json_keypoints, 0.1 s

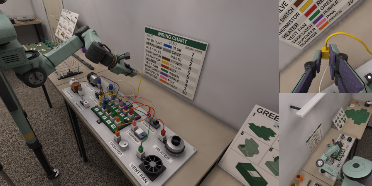R 639 -320 1053, 80 -1 -60, -40 -76 -51, 15. Base. Camera 147 -918 1450, 56 61 -57, 75 -66 3
{"arm": {"points": [543.9, -318.7, 1126.0, 646.5, -307.1, 1062.4, 632.5, -333.7, 1044.5]}, "base": [0.0, 0.0, 0.000]}

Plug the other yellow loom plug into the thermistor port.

{"arm": {"points": [527.5, -314.4, 1122.3, 628.5, -306.8, 1057.2, 622.4, -324.3, 1048.8]}, "base": [-0.1, 0.0, 0.000]}
